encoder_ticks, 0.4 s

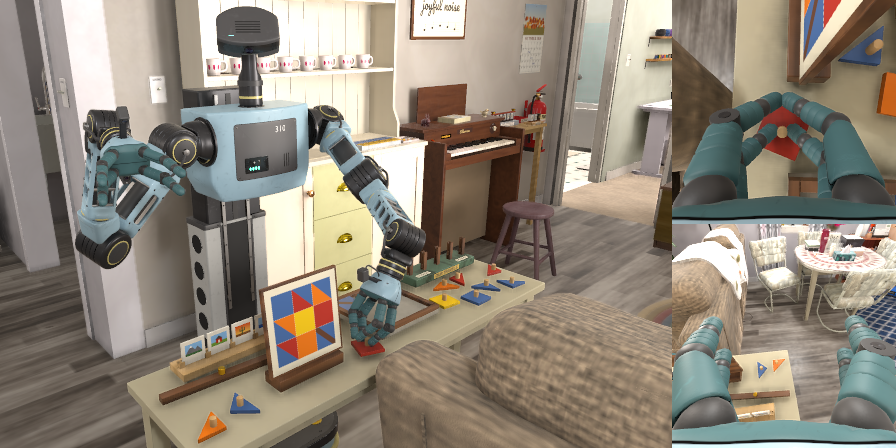R joints -7 38 63 144 60 -88 97, 394 -462 1171, 93 -15 -33, -15 -99 2, 112, tips 19 -66 131, 19 66 131, -19 66 131, -19 -66 131. L joints 62 -11 -50 30 -111 68 -155, 577 -109 824, 0 -56 -83, -100 0 0, 0, tips 19 4 131, 19 -8 131, -19 -14 131, -19 10 132. Torso joints 680. Base. Camera 1298 -841 1407, -70 64 -31, 68 74 0
1971,2481,2764,3681,2734,1050,3148,112,19,-66,131,19,66,131,-19,66,131,-19,-66,131,2749,1925,1478,2386,784,2817,285,0,19,4,131,19,-8,131,-19,-14,131,-19,10,132,680,0,0,2048

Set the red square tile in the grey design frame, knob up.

1973,2484,2764,3680,2735,1048,3150,112,19,-66,131,19,66,131,-19,66,131,-19,-66,131,2604,2147,1484,2899,692,2899,609,0,19,2,130,19,-4,129,-19,-6,129,-19,3,129,679,0,0,2048
